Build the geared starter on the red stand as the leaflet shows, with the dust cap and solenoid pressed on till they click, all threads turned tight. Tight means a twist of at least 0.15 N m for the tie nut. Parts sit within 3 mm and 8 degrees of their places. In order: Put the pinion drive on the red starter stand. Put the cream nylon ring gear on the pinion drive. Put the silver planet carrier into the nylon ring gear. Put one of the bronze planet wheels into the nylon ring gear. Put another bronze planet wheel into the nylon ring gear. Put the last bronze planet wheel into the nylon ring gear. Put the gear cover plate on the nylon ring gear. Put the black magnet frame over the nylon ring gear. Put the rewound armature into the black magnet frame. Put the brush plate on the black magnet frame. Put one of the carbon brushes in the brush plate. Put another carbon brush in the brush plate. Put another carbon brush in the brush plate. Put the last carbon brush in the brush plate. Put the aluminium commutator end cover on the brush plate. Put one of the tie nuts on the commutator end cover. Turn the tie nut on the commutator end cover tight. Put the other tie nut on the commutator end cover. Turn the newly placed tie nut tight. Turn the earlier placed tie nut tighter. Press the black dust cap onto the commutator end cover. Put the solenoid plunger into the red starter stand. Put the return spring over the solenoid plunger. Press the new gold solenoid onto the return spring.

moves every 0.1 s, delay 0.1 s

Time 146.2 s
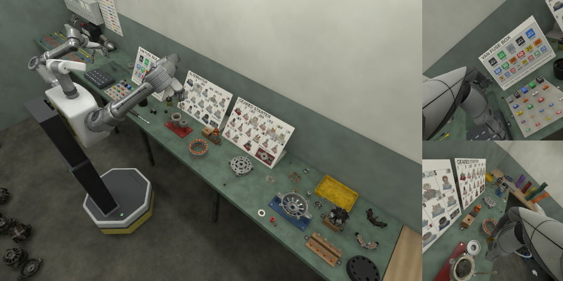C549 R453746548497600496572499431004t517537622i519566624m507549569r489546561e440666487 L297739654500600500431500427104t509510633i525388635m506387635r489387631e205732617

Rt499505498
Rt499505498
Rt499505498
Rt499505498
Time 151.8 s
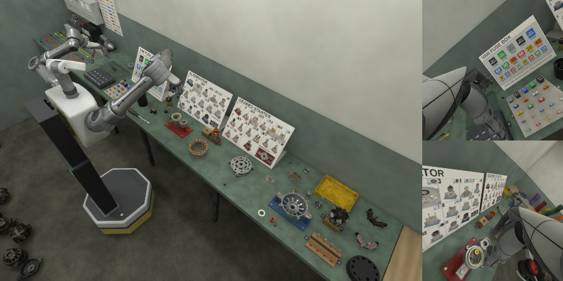C549 R447746565497599490591499458017t516528622i517575624m507547580r489543571e437666499 L297739654500600500431500427104t509510633i525388635m506387635r489387631e205733617

R497506525498481501500
R497506526498481501500
R497507526498481500500
R498507527498481500500
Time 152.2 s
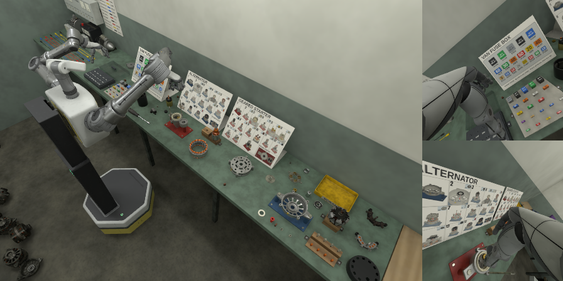C549 R446749576499599485599499486017t516528622i517575624m507547580r489543571e435668506 L297739654500600500431500427104t509510633i525388635m506387635r489387631e205733617

R497507527498481500500
R497507526498481500500
R497507525498481499500
R497506526498481499500
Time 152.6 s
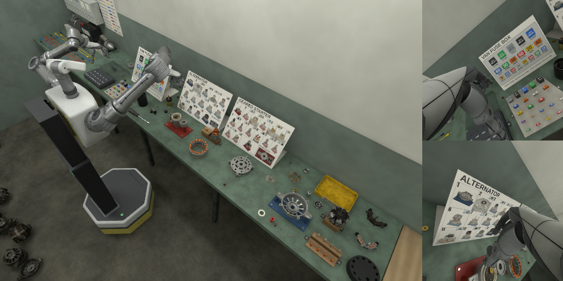C549 R445752589504598480599499515017t516528622i517575624m507547580r489543571e434671513 L297739654500600500431500427104t509510633i525388635m506387635r489387631e205733617

R497507526498481499500
R497507526498481499500
R497507526498481499500e495508514
R497507525498481499500
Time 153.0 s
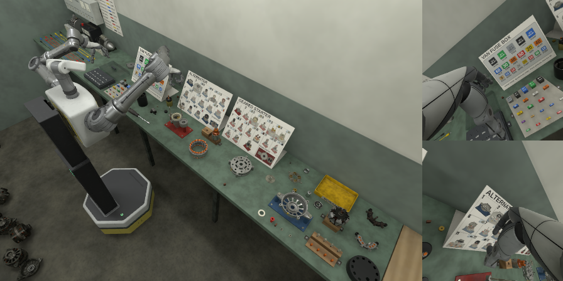C549 R444755602512597477589500545018t516528622i517575624m507547580r489543571e432675521 L297739654500600500431500427104t509510633i525388635m506387635r489387631e205733617

R497508525498481498500
R497510526499481498500
R497514525499481498500
R497521525499481498500
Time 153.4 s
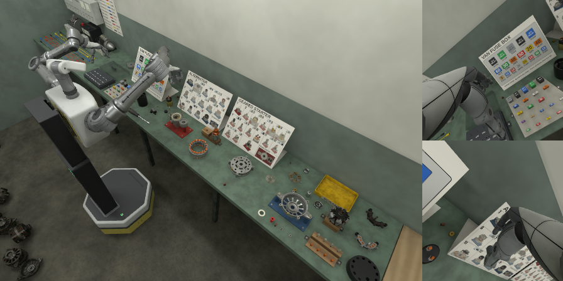C549 R443760614521595478573500569018t516528622i517575624m507547580r489543571e431680527 L297739654500600500431500427104t509510633i525388635m506387635r489387631e205733617

R496529524499481498500
R497540520500484498500
R498549514500489498500
R499554506501494499500
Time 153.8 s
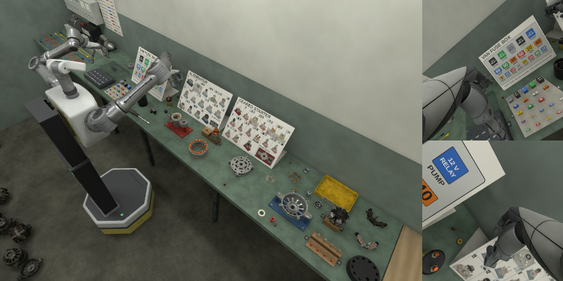C549 R442776624529594481555500584018t516528622i517575624m507547580r489543571e431691534 L297739654500600500431500427104t509510633i525388635m506387635r489387631e205733617

R499555501
R499553498
R500548498
R500538498
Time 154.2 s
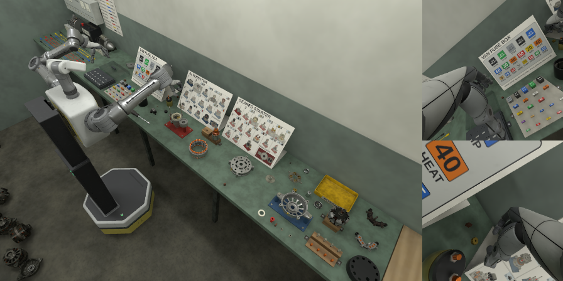C549 R442797624530594482553499585018t516528622i517575624m507547580r489543571e431702538 L297739654500600500431500427104t509510633i525388635m506387635r489387631e205733617

R500528498
R499515498
hold
hold
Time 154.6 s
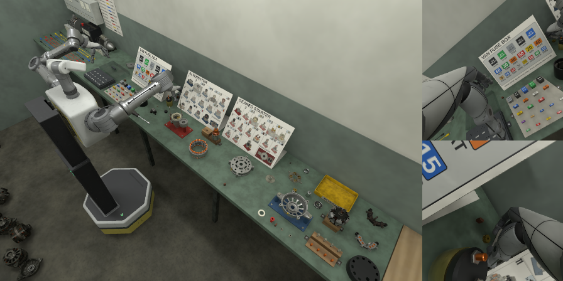C549 R442807625530594482553499585018t516528622i517575624m507547580r489543571e431710541 L297739654500600500431500427104t509510633i525388635m506387635r489387631e205733617

hold
R504505502
R506510505
R504512503
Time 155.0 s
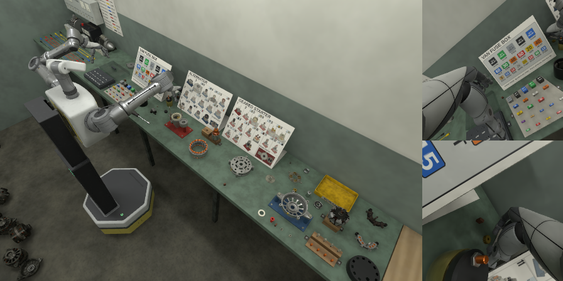C549 R443810626529594482553499584018t516528622i517575624m507547580r489543571e430712542 L297739654500600500431500427104t509510633i525388635m506387635r489387631e205733617

R503509501
R501505499
hold
hold
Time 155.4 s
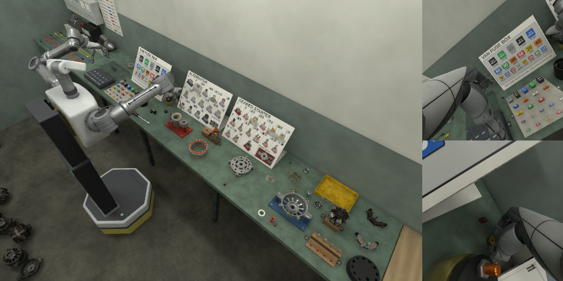C549 R444812626530594482553499585018t516528622i517575624m507547580r489543571e430715543 L297739654500600500431500427104t509510633i525388635m506387635r489387631e205733617

R500499499t500502500i500498500
Rt501505500i501494500
Rt501505500
Rt501505500i501494500
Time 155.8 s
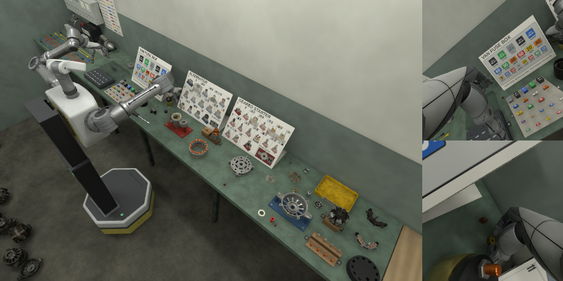C549 R444813626530594483553499585013t516531622i518571624m507547580r489543571e430715543 L297739654500600500431500427104t509510633i525388635m506387635r489387631e205733617

Rt501505500i501494500
Rt501505500i501494500
Rt500501500i500499500
Rt500504498i500496497r500500499
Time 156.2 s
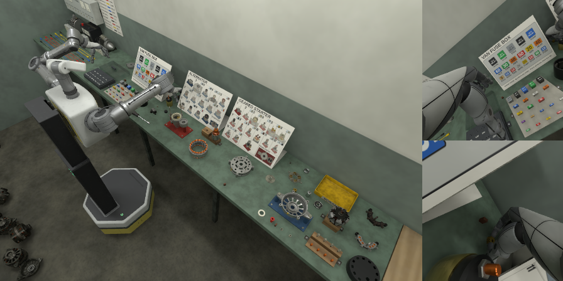C549 R444812626530594483553499585006t517535623i519566625m507547580r489543571e430715543 L297739654500600500431500427104t509510633i525388635m506387635r489387631e205733617

Rt501508497i501492495m500500496r500500497
Rt501511496i502489495
Rt500509497i501492497r500500497
Rt501510497m500500497r500500497
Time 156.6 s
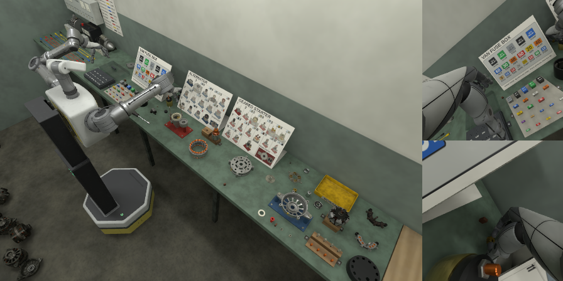C549 R444812626530594483553499585005t517535622i519565623m507548576r489543568e430715543 L297739654500600500431500427104t509510633i525388635m506387635r489387631e205733617

R500498498t501511496i502491496m500500497r500500497
Rt501511496m500500497r500500497
R500498499t501511497i502490496m500500497r500501497
R500497499t501510497m500500497r500501497
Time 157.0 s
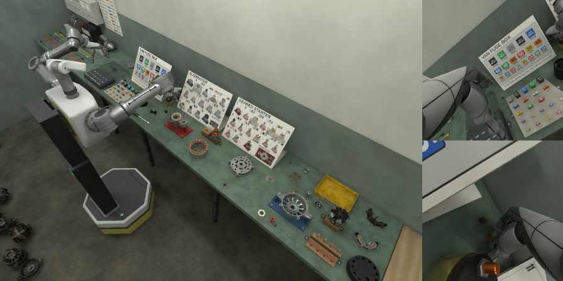C549 R444812626530594483553499585004t517536622i519565623m507548572r489544564e430715543 L297739654500600500431500427104t509510633i525388635m506387635r489387631e205733617

Rt501510497m500500497r500501497
R500497498t501510496m500500497r500501498
Rt501511496m500501498
R500498499t501511496m500501498r500502499
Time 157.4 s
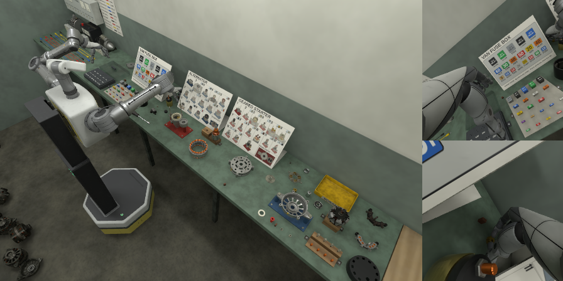C549 R444811626530594483553499585004t517536622i519565623m507548569r489545561e430714543 L297739654500600500431500427104t509510633i525388635m506387635r489387631e205733617

R500498499
hold
hold
hold
R500486498
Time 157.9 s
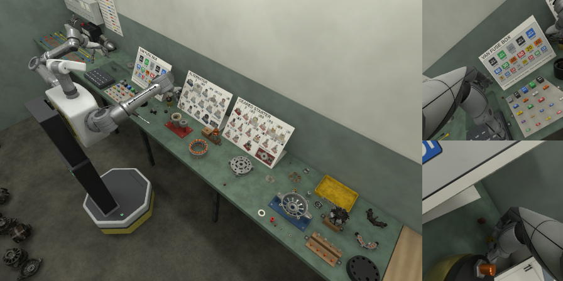C549 R444811627530594483553499585005t517536622i519565624m507549567r489547560e430714543 L297739654500600500431500427104t509510633i525388635m506387635r489387631e205733617

R500471498
R500459499
R500452498
R501447498
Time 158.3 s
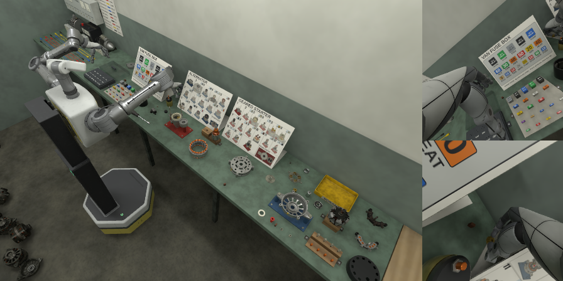C549 R444798627530594483553498585005t517536622i519565624m507549567r489547560e431707540 L297739654500600500431500427104t509510633i525388635m506387635r489387631e205733617

R500446499e499471491
R500446497e497471492
R500447494499503501500
R500451487499508501500
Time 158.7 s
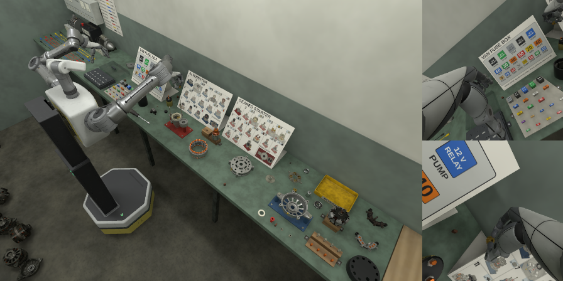C549 R444772625529594482555499584005t517536622i519565624m507549567r489547560e431690534 L297739654500600500431500427104t509510633i525388635m506387635r489387631e205733617

R500456479500513500500
R500466474500517500500
R500477472499519500500
R500485471499519500500
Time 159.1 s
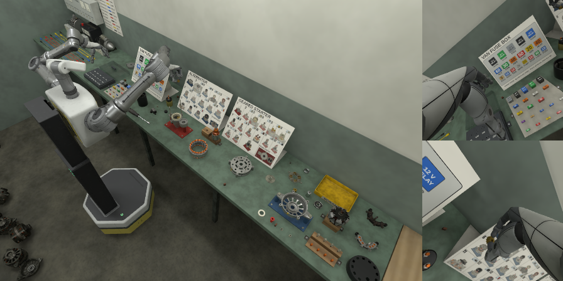C549 R443757615524594476572499569005t517536622i519565624m507549567r489547560e429679528 L297739654500600500431500427104t509510633i525388635m506387635r489387631e205733617

R501490471499519500500
R501493471499519500500
R501495470499519500500
R500496470499519500500
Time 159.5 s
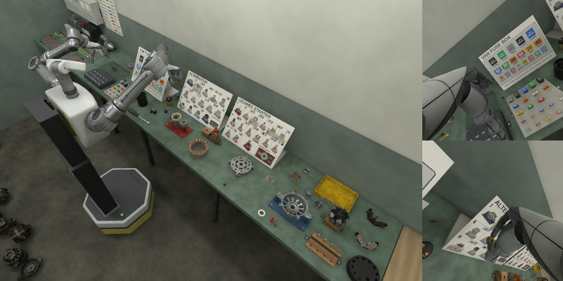C549 R443754604517594471587499549005t517536622i519565624m507549567r489547560e429676526 L297739654500600500431500427104t509510633i525388635m506387635r489387631e205733617

R500495471499519500500
R500496470499519500500
R501496470499520500500
R501496470499519500500
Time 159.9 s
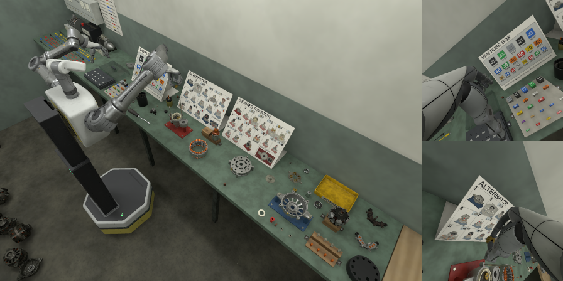C549 R443752592508594468597499523005t517536622i519565624m507549567r489547560e430673522 L297739654500600500431500427104t509510633i525388635m506387635r489387631e205733617

R501496470499519500500
R501495470499519500500e501496494
R501495470499519500500
R500495470499519500500
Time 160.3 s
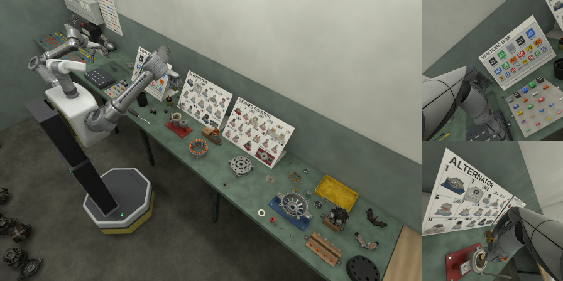C549 R442750579499594466600499495005t517536622i519565624m507549567r489547560e431670518 L297739654500600500431500427104t509510633i525388635m506387635r489387631e205733617

R501496470499519500500
R501496470499519500500i501491496
R501496470499520500500
R501496470499519500500
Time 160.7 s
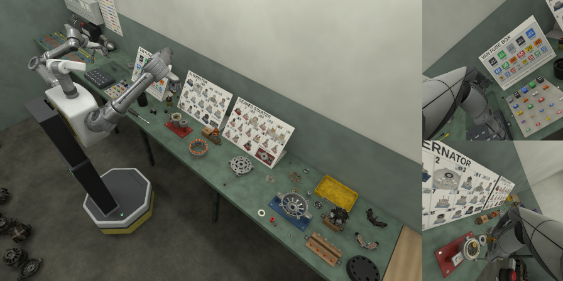C549 R442748567489594468594499467005t517536622i519565623m507549567r489547560e433669512 L297739654500600500431500427104t509510633i525388635m506387635r489387631e205733617

R501497469499519500500
R501501469499519500500
R501508471499518501500
R501522477500514501500e509510494
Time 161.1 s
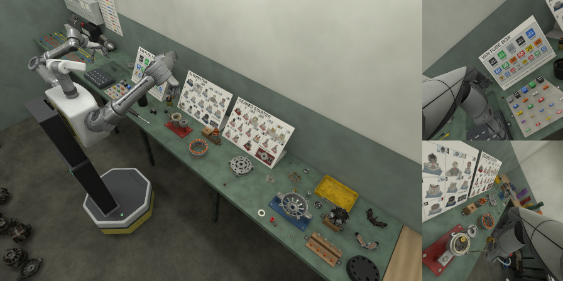C549 R441748554481594472581499442005t517536622i519565623m507549567r489547560e437669504 L297739654500600500431500427104t509510633i525388635m506387635r489387631e205733617

R501535485500509500500
R500541493499505500500
R500542497
R500542498
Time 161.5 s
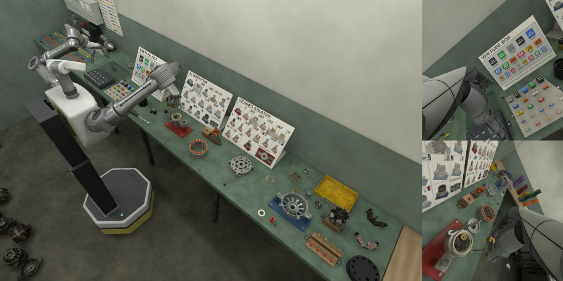C549 R441763549477594474574499432005t517536622i519565623m507549567r489547560e441675503 L297739654500600500431500427104t509510633i525388635m506387635r489387631e205733617

R500540498
R500533498e503517513
R500525498
R499513499
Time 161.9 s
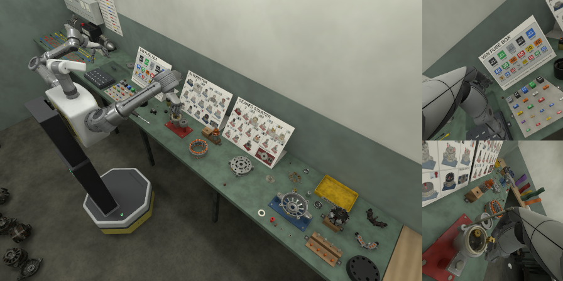C549 R442780549477594473574499432005t517536622i519565623m507549567r489547560e444684509 L297739654500600500431500427104t509510633i525388635m506387635r489387631e205733617

hold
R500499498
hold
hold
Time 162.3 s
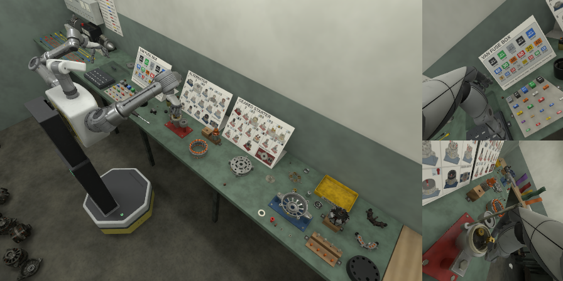C549 R441782549477594474574499432005t517536622i519565623m507549567r489547560e444686510 L297739654500600500431500427104t509510633i525388635m506387635r489387631e205733617

R500501500501500499500
R500503500
R500504500501500500500
R500503499501500500500
